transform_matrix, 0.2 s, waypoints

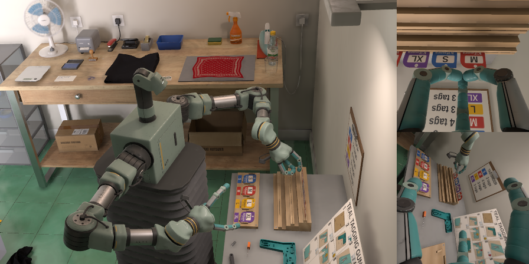R 403 -220 278, 31 93 -20, 89 -21 40, 142, tips 0 -82 147, 71 41 147, -71 41 147. L 556 229 131, 56 14 -82, -62 72 -30, 5, tips 0 9 133, 9 -5 133, -10 -6 147. Base. Camera 875 -1336 1383, -36 75 -55, 92 38 -8
right matrix: -0.333 0.890 0.311 0.403 0.304 -0.210 0.929 -0.220 0.892 0.404 -0.201 0.278; gripper: 0.142; thumb: 0.000 -0.082 0.147; index: 0.071 0.041 0.147; middle: -0.071 0.041 0.147
left matrix: -0.550 -0.619 0.560 0.556 -0.676 0.724 0.136 0.229 -0.490 -0.304 -0.817 0.131; gripper: 0.005; thumb: 0.000 0.009 0.133; index: 0.009 -0.005 0.133; middle: -0.010 -0.006 0.147
base: 0.000 0.000 0.000

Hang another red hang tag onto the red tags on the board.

right matrix: -0.334 0.890 0.311 0.403 0.305 -0.210 0.929 -0.220 0.892 0.405 -0.202 0.278
left matrix: -0.500 -0.597 0.627 0.584 -0.662 0.730 0.167 0.240 -0.558 -0.332 -0.761 0.121; thumb: 0.000 0.010 0.132; index: 0.009 -0.005 0.132; middle: -0.011 -0.006 0.146
